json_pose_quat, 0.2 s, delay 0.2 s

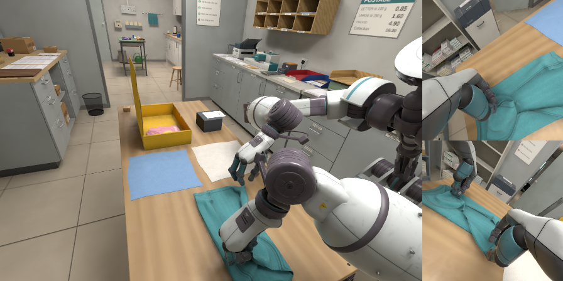R 737 -109 62, 1 0 -100, 100 0 1, 20, tips 21 38 153, 30 78 155, 6 78 155. L 863 100 48, -36 0 -93, -93 0 36, 0, tips 21 -54 151, 29 -71 154, 6 -67 152. Base. Camera 1089 315 525, -37 -77 -52, -92 39 7
{"right": {"position": [0.737, -0.109, 0.062], "rotation": [0.003, 0.708, 0.706, 0.004], "gripper": 0.020, "thumb": [0.021, 0.038, 0.153], "index": [0.030, 0.078, 0.155], "middle": [0.006, 0.078, 0.155]}, "left": {"position": [0.863, 0.100, 0.048], "rotation": [0.130, 0.697, -0.694, -0.129], "gripper": 0.000, "thumb": [0.021, -0.054, 0.151], "index": [0.029, -0.071, 0.154], "middle": [0.006, -0.067, 0.152]}, "base": [0.000, 0.000, 0.000]}

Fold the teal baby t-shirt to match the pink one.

{"right": {"position": [0.724, -0.103, 0.058], "rotation": [0.018, 0.707, 0.706, 0.022], "gripper": 0.037, "thumb": [0.021, 0.029, 0.153], "index": [0.030, 0.086, 0.155], "middle": [0.006, 0.086, 0.155]}, "left": {"position": [0.867, 0.101, 0.041], "rotation": [0.131, 0.696, -0.693, -0.133], "thumb": [0.024, -0.068, 0.145], "index": [0.029, -0.057, 0.148], "middle": [0.007, -0.064, 0.151]}}
